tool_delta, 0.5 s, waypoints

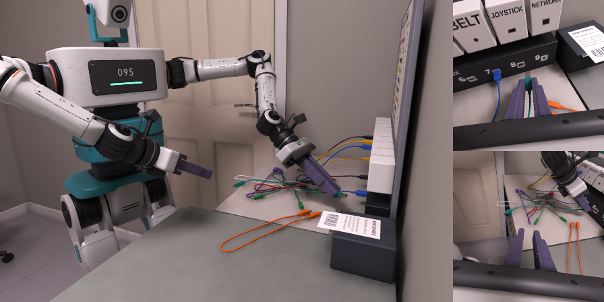R -71 266 735, 64 50 59, 68 0 -73, 19. L 274 326 728, 60 64 -48, -62 -1 -79, 15. Base. Camera 1193, -1 27 96, 100 4 0

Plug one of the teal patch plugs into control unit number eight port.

R500500500 L506494528516491487485 B500500500
